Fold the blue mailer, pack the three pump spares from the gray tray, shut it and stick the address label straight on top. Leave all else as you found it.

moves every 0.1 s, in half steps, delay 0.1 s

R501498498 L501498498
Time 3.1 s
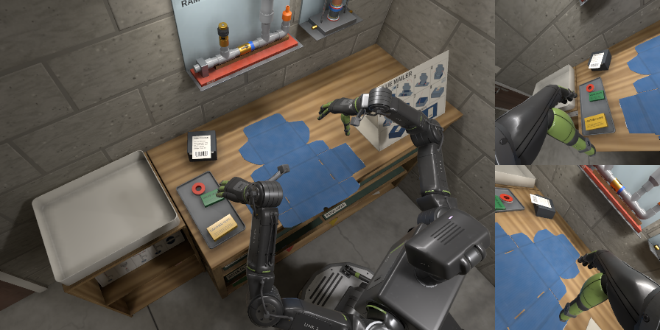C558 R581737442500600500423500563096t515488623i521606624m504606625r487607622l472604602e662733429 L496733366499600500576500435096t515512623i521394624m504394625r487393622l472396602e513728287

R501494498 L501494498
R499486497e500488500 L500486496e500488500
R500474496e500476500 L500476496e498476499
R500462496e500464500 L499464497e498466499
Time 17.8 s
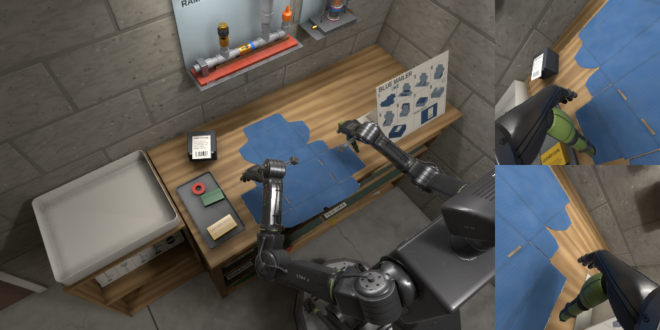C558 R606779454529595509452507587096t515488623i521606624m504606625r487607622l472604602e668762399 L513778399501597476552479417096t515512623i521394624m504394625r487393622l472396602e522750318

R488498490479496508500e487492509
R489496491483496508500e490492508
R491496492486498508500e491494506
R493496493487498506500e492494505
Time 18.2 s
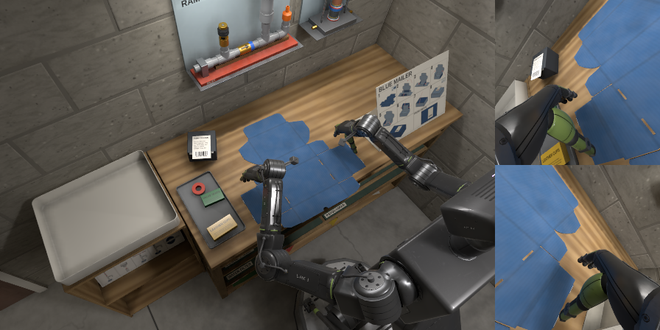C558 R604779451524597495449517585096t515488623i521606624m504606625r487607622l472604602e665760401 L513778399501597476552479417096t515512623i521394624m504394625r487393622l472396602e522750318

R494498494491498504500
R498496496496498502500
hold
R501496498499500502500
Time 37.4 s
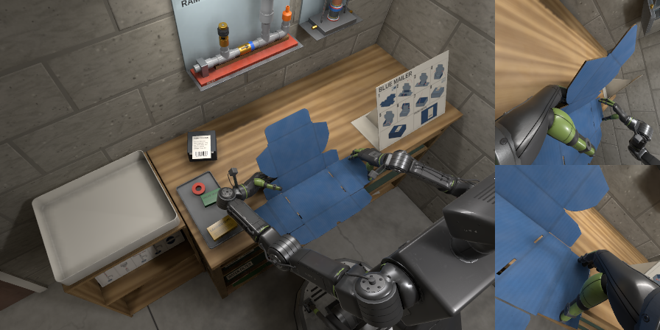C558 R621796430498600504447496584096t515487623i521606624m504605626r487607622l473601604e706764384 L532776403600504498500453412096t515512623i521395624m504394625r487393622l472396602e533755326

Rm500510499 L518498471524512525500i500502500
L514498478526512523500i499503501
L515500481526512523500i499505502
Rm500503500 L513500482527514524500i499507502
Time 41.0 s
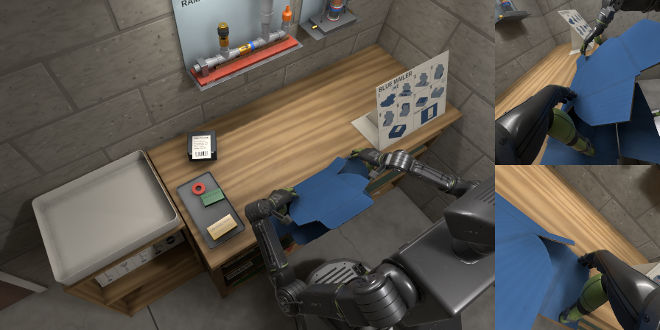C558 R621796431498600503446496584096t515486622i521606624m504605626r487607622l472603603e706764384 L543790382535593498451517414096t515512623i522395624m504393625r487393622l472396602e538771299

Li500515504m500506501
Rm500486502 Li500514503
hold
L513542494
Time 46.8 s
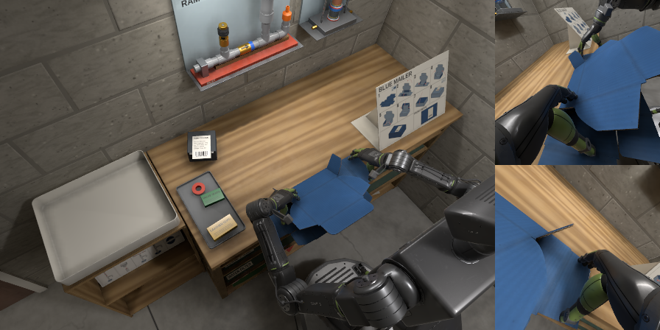C558 R621796430498600503446496584096t515486621i521606624m504606625r487607622l472603603e706764384 L544791381535594495450515415096t515512623i521399625m505394625r487393622l472398603e538771299

L495484508477490483500m500503501
L489468514477486476500i498510502l500499499
L485464519479484473500i499507502m499499500
L487472520483482470500m499497499
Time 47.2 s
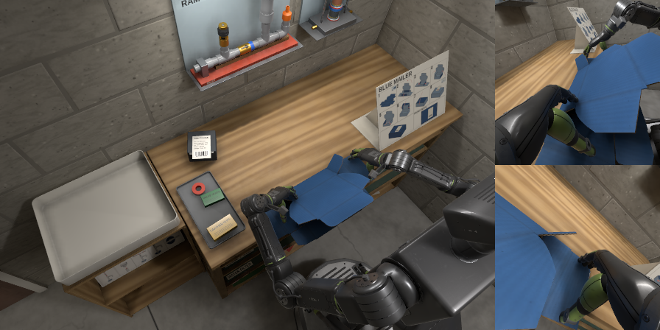C558 R621796431498600503446496584096t515486621i521606624m504605625r487607622l472603603e706764384 L543786383549586487458510410095t515512623i518408627m505397626r487393622l472397603e537769304

L489480521483480470500i500499500l500500501
Rm500490502 L489486521482480472500i501496498l500501501
L488490519482482472500i501493498l500500501
L490492520482482472500i502491497l500499500
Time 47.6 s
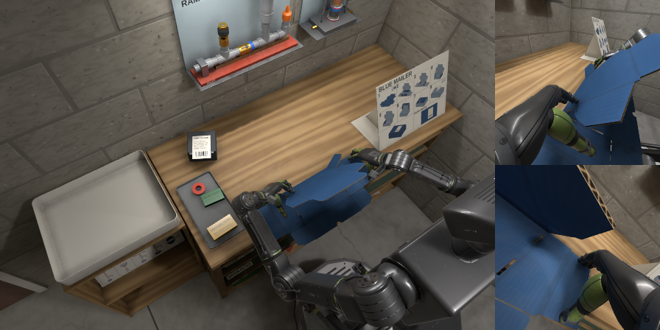C558 R621796431498600503446496584096t515486621i521606624m504606625r487607622l472603603e706764384 L541781386568572486473506404096t515512623i518409628m504394625r487393622l472397603e536767309

L490492520481482474500i502489497
Rm499490503 L489492521481482474500i502488497
L488494523481482474500i502490497
L488496526478482474500
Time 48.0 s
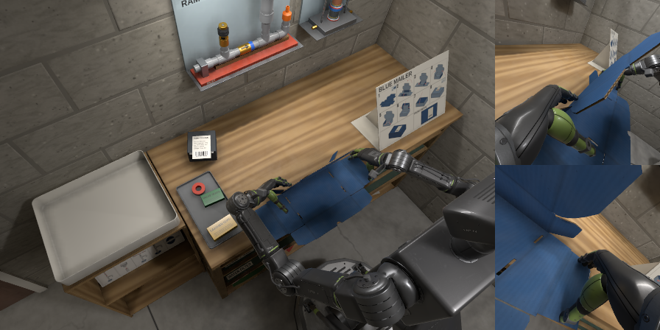C558 R621796431498600503446496584096t515486621i521606624m504606625r487607622l472603603e706764384 L539778391585551487488495401096t515512623i521398625m504394625r487393622l472397603e536765313

Rm499491503 L487496527477484476500
L487498527477486476500i500496499
L487498525479486477500
L489500521481488481500
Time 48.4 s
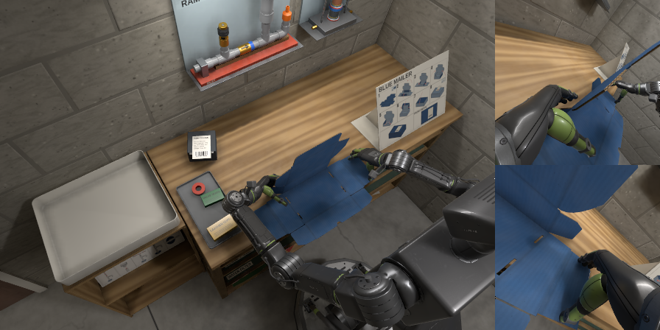C558 R621796431498600503446496584096t515486621i521606624m504606625r487607622l472603603e706764384 L537777395593535490496482402096t515512623i521396625m504394625r487393622l472397603e535763317

L493500515487492487500
L496502510493496493500
hold
Rt504506502 L500500504498500499500
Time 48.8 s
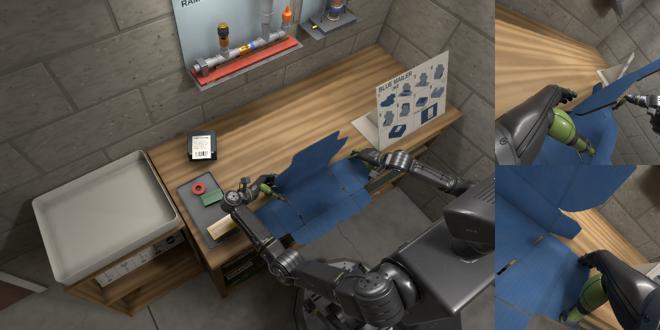C558 R621796431498600503446496584096t515486621i521606624m504606626r487607622l472603603e706764384 L535776398596526492499474404096t515512623i521394624m504394625r487393622l472397603e535761320

Rm500492502
hold
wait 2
Rm499493502 L501502506
hold
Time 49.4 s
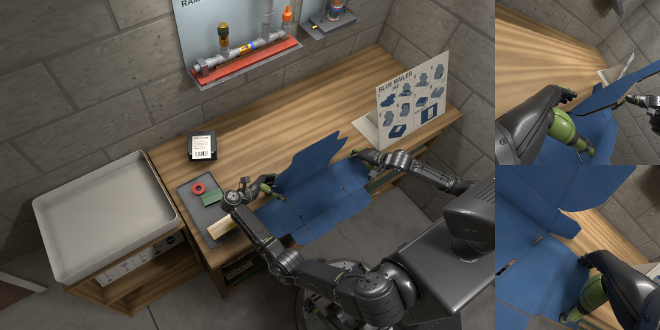C558 R621796431498600503446496584096t515486622i521606624m504605625r487607622l472603603e706764384 L535776398596525492499473404096t515512623i521394624m504394625r487393622l472397603e535761320

Rt504506501m499494502
hold
hold
hold
hold
hold
hold
Rm499494502
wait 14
Rm499495503
hold
hold
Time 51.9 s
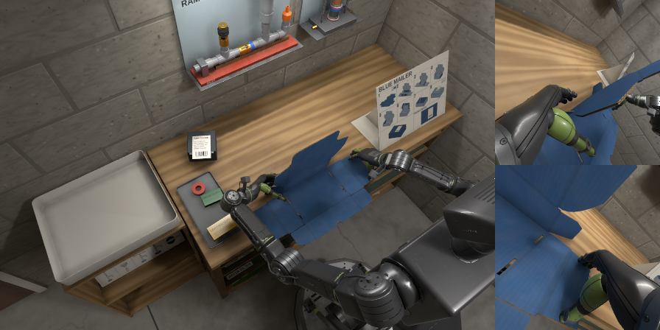C558 R621796431498600503446496584096t515486622i521606624m504606625r487607622l472603603e706764384 L535776398596526492499473404096t515512623i521394624m504394625r487393622l472397603e535761320

hold
R505538496
Rm499495502
hold
hold
hold
Rm499495501
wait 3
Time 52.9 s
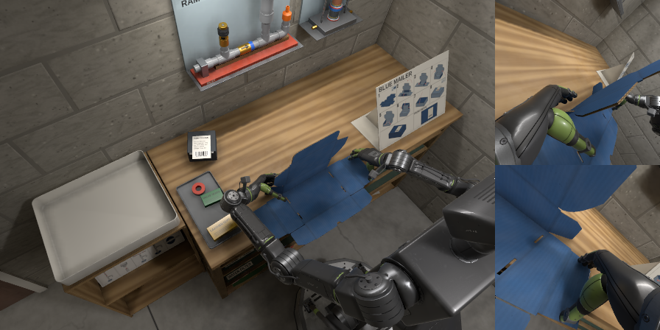C558 R621796431498600503446496584096t515487622i521606624m504606625r487607622l472603603e706764384 L535776398596525492499473404096t515512623i521394624m504394625r487393622l472397603e535761320

hold
hold
hold
hold
hold
Rm499495503
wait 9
Rm499495502
hold
hold
hold
hold
hold
hold
R505536496
R505530496 L495498504
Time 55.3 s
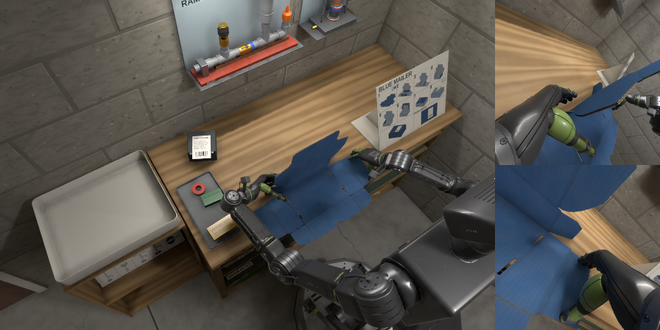C558 R621796431498600503446496584096t515487622i521606624m504606625r487607622l472603603e706764384 L535776398596526492499473404096t515512623i521394624m504394625r487393622l472397603e535761320

R505520496m499494501 L490494505501498503500t500499500i500502501r500502500l499500500
R503504495495500497500 L483492504503496507500t500495502i500505502m500502501
R501486491495496497500t503506501i500498501m499491501r500498500l499500500 L479490499504492512500t500496501m500505500r500505500l500502501
R496472481497484498500t501503501 L480490490505490518500t500492502i500501500m500502500
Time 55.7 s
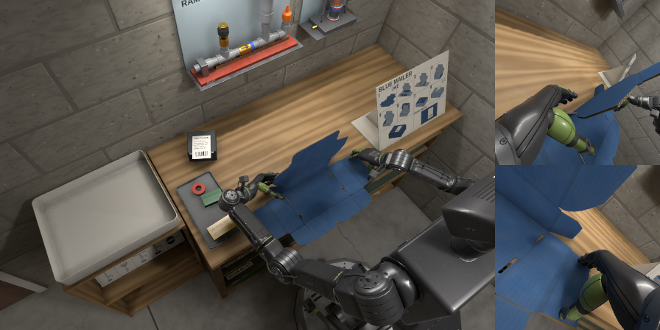C558 R621795430499600502445498583096t518491622i521606624m503605626r487607622l472603603e706764384 L532776399596529494502474403096t515510624i521397625m504395626r488395622l472399604e534760320

R491464473498474499500t497501502i500496501r500496500l500499501 L484490480508488521500t500485503i500504501m500503500r500505500l500501501
R490468468498468499500t497499502m501502499 L486492477509486523500t500497500i500504500m500505500r500504500l500501501
R488472466498464499500t497501501i500497500m501501499r500496500l500499501 L486496477508484524500t500499499i500505500m500505500r500505500l500503502
R486472465500462500500 L488496478508484524500t500503498m500504499r500505500
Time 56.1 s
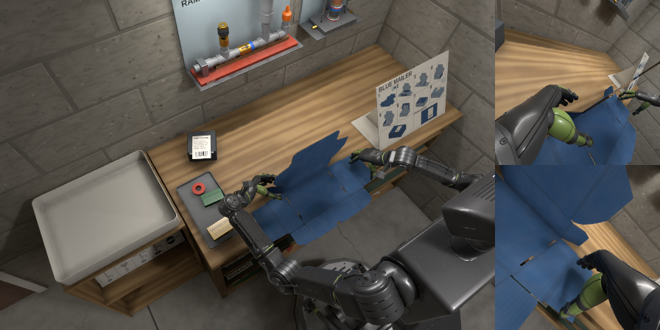C558 R619789424500600500429500571092t516492624i521598626m504600626r488603622l472601604e708760388 L528775396590544506515481403084t515500626i521402626m504400626r488401622l472401605e534764313

R486472465500460500500t499504500i500502499m500498500r500496500l500497501 L490496479508486521500t500499499i500503499m500505500r500505500l500504502
R488474466498460499500m500498500 L490496479506486520500t500496500i500504500m500505500r500505500l500502501
R485474467498462499500t500504500m500496500r500496500l500498501 L490498482506484520500t500494500i500505500m500505500r500505500l500506502
R481476469500462500500i500504498 L492500486501484517500t500494500i500505500m500505500r500505500l500504501
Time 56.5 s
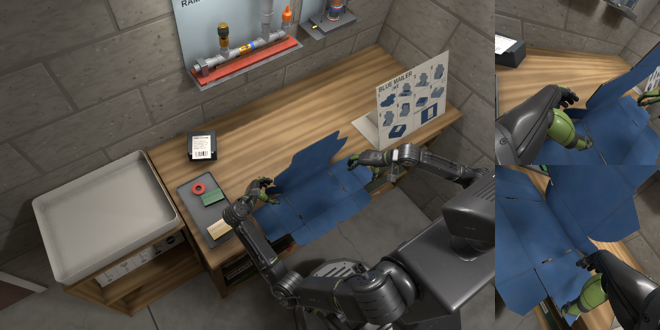C558 R616783417501600500412501547086t515496624i521595627m504598625r488599622l473596607e710755392 L525775392579558518529490405078t515499624i521407625m504406625r488407621l473406607e536768303

R475480472499462502500t500503500i500498498m500496500r500496500l499500500 L495502490497482512500t500495500i500505500m500505500r500505500l500503501
R463488476497462501500t500508501i500504499m500499500r500498500 L494502494496480510500t500495500i500505500m500505500r500505500l500505501
R451496481498462499500t500504500i500505498m500497500r500496500l500498501 L495504497495480508500t500495500i500505500m500510500r500505500l500508501
R443500485500462500500i500500499m500497500 L497504498494480506500t500495500i500505500m500505500r500505500l500506500
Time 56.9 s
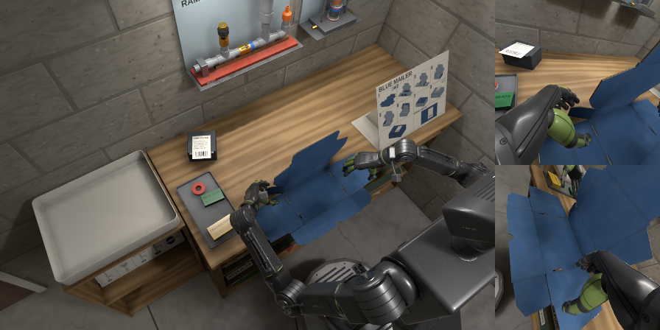C558 R610780412501600499402501519079t515502625i521597626m504595625r488595622l472594608e706754397 L524775391570565528543492410065t515493624i521413625m504412625r488413621l473412609e538771297

R439500488500462500500t500501499i500491499m500496500r500496500l500499501 L498502496494480506500t500490500i500510500m500509500r500505500l499504500e519510493
R439500488500462500500t500506501i500497501m500498500r500498500 L496502500494482506500t500496500i500505500m500505500r500505500l499504500
R439502488500462500500t500503500i500498500m500496500r500497500l500497501 L492502509496484507500t500496500i500505500m500505500r500505500l500505500
R439510488499462502500t500503500i500499500m500499500 L485500524500492507500t500497500i500505500m500505500r500505500l500505500
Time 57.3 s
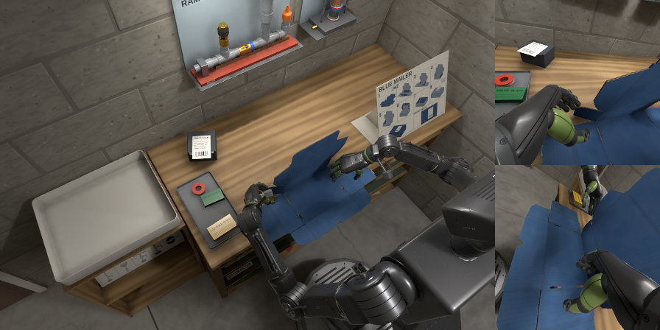C558 R596781409501600500400501490072t515505625i521594626m504591625r488591622l472592608e692755402 L522777391563570534556490418049t515485624i521421625m504421625r488420621l472419609e541773296

R438518489499462502500t500512500i500491500m500497500r500497500l500498501 L477500540502498508500m500505500r500505500l500504500
R438530494501464503500t500500499i500498500m500498500 L471500557503502507500t500496500r500504500l500502500
R441538496501468503500t500499500i500498500m500497500r500498500l500499500 L472502567504506505500t500499500m500501500r500501500l500499500
R458540499499476502500i500500499 L483512565504506505500t500499500i500499500m500499500
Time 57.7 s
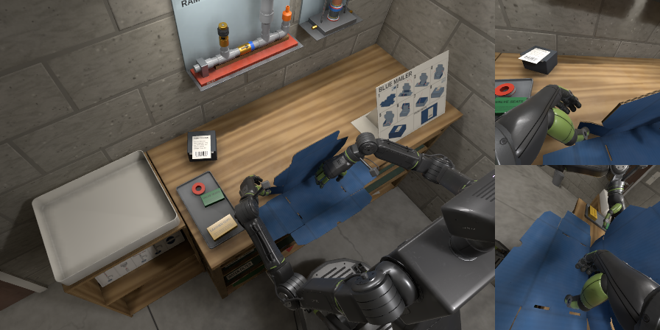C558 R582786408500600499407500463062t515511625i521588626m504588625r488588622l472590609e677756405 L516777402559572536557494418041t515482624i521426625m504426625r488425622l473424609e539771302

R475536498499484502500 L498522556503504507500t500502500i500497500m500496500r500497500l500497500
R492532497i500502500 L517530541503504507500m500497500
R499530497502498501500t500506500i501500500m500498500 L527534529504504505500i500497500m500497500l500498500
R503530499t500499500i500498500m499500500 L524528515502502504500r500499500
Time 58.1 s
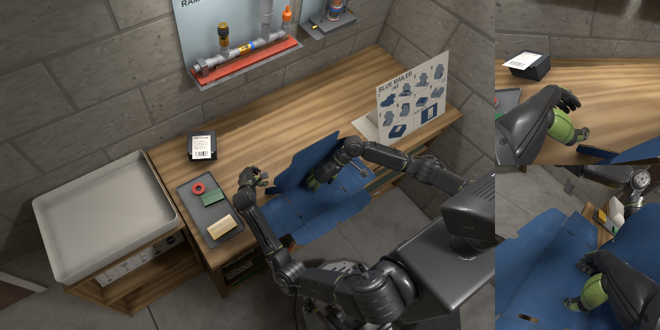C558 R577794407500600499411499454065t515508625i521589626m504586625r488587622l472589609e669757404 L517783413558574535554498416045t515483624i521423625m504423625r488423622l473421609e539767312

R503528499m500501500 L516518508
R504534500t500503500i499500500m500501500
R506538502t500509500i500498500m500499500 L501504503
Rm500500501
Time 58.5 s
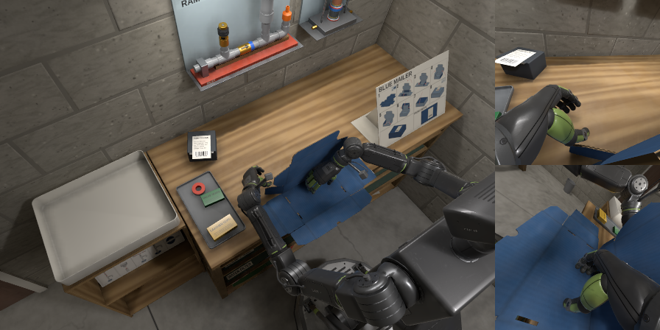C558 R576795407498600500411499453065t516506624i521587625m504585625r488587622l472589609e668758403 L520786414557574535553499415047t515484624i521422625m504422625r488422622l473420609e541768313

Rt500507500i500499500
Rt499506500i499500500m500501500
Rt499505500
R509538501t499504500
hold
Rt499503501i500501501
L497500501
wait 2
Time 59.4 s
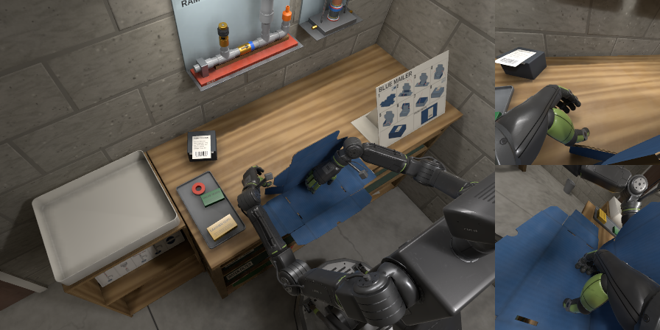C558 R576795407498600500412498453065t516506624i522587625m504585625r488587622l472589609e668758404 L519786414557574535553499415047t515484624i521422625m504422625r488422622l473420609e541768313

Ri499501500
Rt499504500
Rt499505500i499500500 L499500497
L499500490
Rt499504500i499501500 L499500476
L501502458
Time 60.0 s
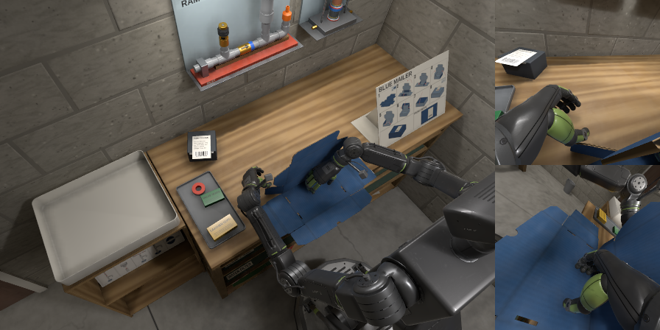C558 R576795407498600499412498453066t516506624i522587625m504586625r488587622l472589609e668758404 L519786413557574535553499415047t515484624i521422625m504422625r488422622l473420609e541769312

Rt499503500 L508502450503502495500t500502500i500499500m500499500r500498500l500499500
Rm500501501 L514500455507504488500
Rt499503501 L524502463513504480500t499504500i500498500m500498500r500497500l500497500
L532502473515502472500t499504500i500498500m500498500
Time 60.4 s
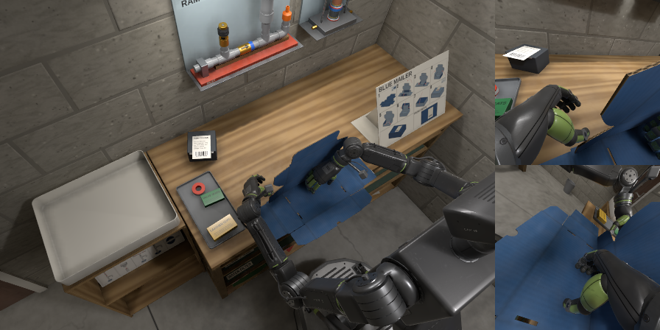C558 R576795407498600500412498453066t516505624i522587625m504585625r488587622l472589609e668758403 L521786403560571537552500415048t515484624i521422625m504421625r488421621l473419609e543772303

L537502483518500468500t499505500i500498500m500498500r500498500
L539502491519498470500l500499500
L542504498519498470500t501503500r500501500
L546504506516498470500t502502500r500501500e535514486
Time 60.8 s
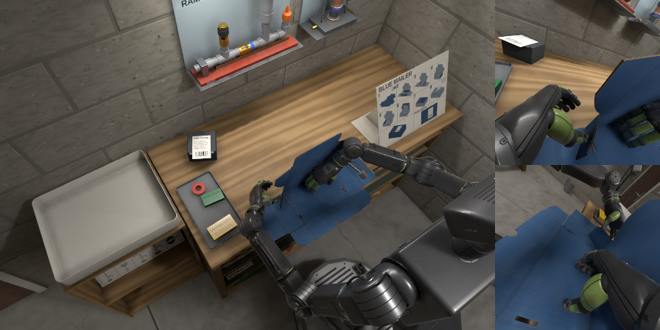C558 R576795407498600500411499453066t516505624i522586625m504585625r488587622l472589609e668758404 L529786399573551545552500415053t513487624i521419625m504419625r488419621l473417609e550777297

L548504514513500475500t502498500i500501500m500501500r500504500l500504500e521508485
L543504518511500483500t502492500i500504500m500502500e510504488
L535504520506500490500t502488499i500506499m500503499r500505500l500506500e505502492
L526502519503500495500t501485498i500508499m500504499r500504500l500504500e500502496
